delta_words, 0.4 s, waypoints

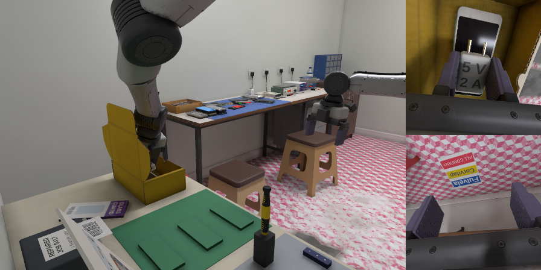R 390 281 854, -10 99 1, 59 7 -80, 94. L -187 332 786, -24 93 28, 77 0 64, 37. Base. Camera 403, -1 30 95, 100 2 0

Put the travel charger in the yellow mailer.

R right 0 L down 37 tipaway 0 open 13 B500500500
